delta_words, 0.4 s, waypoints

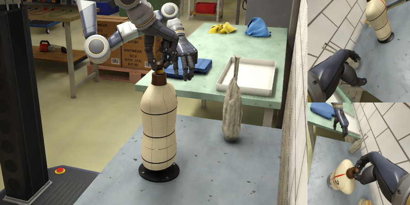R 15 314 1013, 0 100 1, 80 0 60, 17, tips 14 31 124, 24 63 126, 6 62 124, -10 43 56, -22 42 51. L 103 449 1321, 4 100 -8, -42 9 90, 66, tips 15 -6 124, 24 -87 126, 6 -87 125, -10 -40 66, -21 -39 60. Base. Camera 659, 0 39 92, 100 0 0

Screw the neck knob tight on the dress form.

R right 0 ccw 15 open 9t500494500i500505500m500506500r500500500l500500500 L away 1 cw 1 open 1t500500500i500500500m500499500r500499499l499501499 B500500500
